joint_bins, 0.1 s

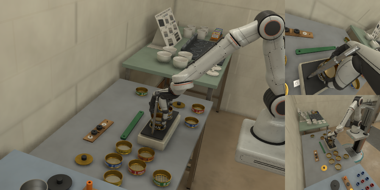R joints -18 17 122 -70 46 98, 585 58 867, -1 0 -100, 71 -71 0, 73, tips 20 18 176, 34 113 178, 9 112 178, -14 61 79, -31 59 72. Torso joints 493. Base. Camera 223 1408 1688, 29 -84 -45, -93 -37 9

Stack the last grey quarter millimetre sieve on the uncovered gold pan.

128 129 129 127 127 130 109 129 128 128 128 128 128 128 128 128 128 128 128 128 128 128 128 128 128 128
